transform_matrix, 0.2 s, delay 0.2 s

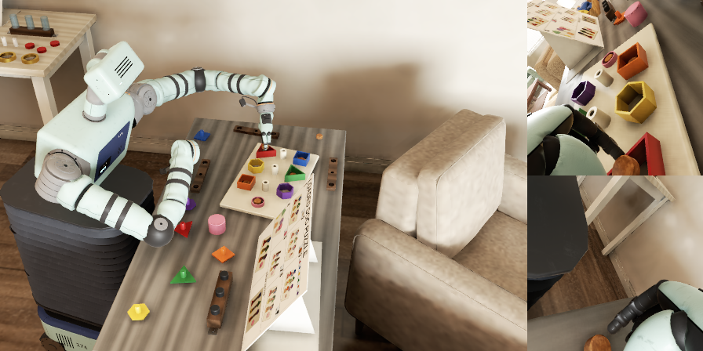R 294 132 22, 0 0 -100, -66 75 0, 19, tips 13 17 104, 13 61 105, 5 37 62. L 525 376 57, 0 0 -100, -49 87 0, 11, tips 13 -24 104, 14 -56 105, 6 -38 53. Base. Camera 1057 -1238 1260, -25 74 -62, 95 32 1
right matrix: -0.750 -0.661 -0.001 0.294 -0.661 0.750 0.002 0.132 -0.001 0.003 -1.000 0.022; gripper: 0.019; thumb: 0.013 0.017 0.104; index: 0.013 0.061 0.105; middle: 0.005 0.037 0.062
left matrix: -0.871 -0.491 0.003 0.525 -0.491 0.871 -0.003 0.376 -0.001 -0.005 -1.000 0.057; gripper: 0.011; thumb: 0.013 -0.024 0.104; index: 0.014 -0.056 0.105; middle: 0.006 -0.038 0.053
base: 0.000 0.000 0.000

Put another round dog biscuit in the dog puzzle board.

right matrix: -0.750 -0.661 0.001 0.295 -0.661 0.750 0.004 0.132 -0.003 0.002 -1.000 0.013; gripper: 0.020; thumb: 0.013 0.016 0.104; index: 0.013 0.062 0.105; middle: 0.005 0.037 0.063
left matrix: -0.871 -0.491 0.003 0.525 -0.491 0.871 -0.003 0.376 -0.001 -0.004 -1.000 0.054; gripper: 0.000; thumb: 0.014 -0.032 0.101; index: 0.015 -0.046 0.102
